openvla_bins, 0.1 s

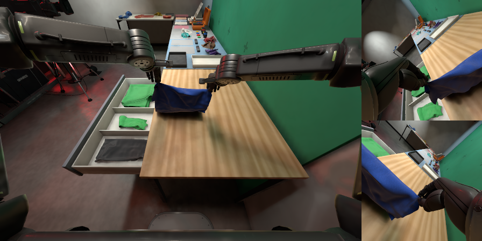R 134 -136 556, 0 53 85, 0 -85 53, 0, tips 14 45 99, 19 52 106, 5 39 102, -11 41 102, -23 42 92. L -97 -173 516, 0 53 85, 0 85 -53, 0, tips 13 -38 104, 19 -43 106, 4 -38 104, -11 -38 103, -23 -40 92. Base. Head 0 48. Camera 672, 0 -67 -74

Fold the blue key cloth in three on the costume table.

128 128 128 128 128 128 0 128 128 128 128 128 128 128 128 128 128 128 128 128 128 128 128 128 128 128 128 128 0 128 128 128 128 128 128 128 128 128 128 128 128 128 128 128 128 128 128 128 128
